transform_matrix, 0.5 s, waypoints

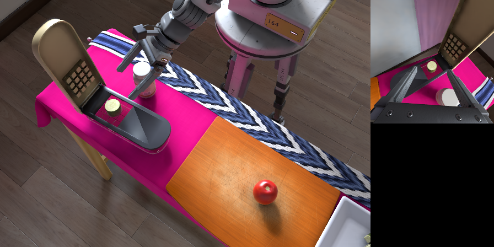R 530 -123 161, 62 -36 -69, -50 -86 0, 80. Camera 833 302 893, -35 -29 -89, -59 80 -2
matrix: 0.600 -0.502 0.622 0.530 -0.347 -0.865 -0.363 -0.123 0.721 0.002 -0.693 0.161; gripper: 0.080

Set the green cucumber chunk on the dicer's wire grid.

done
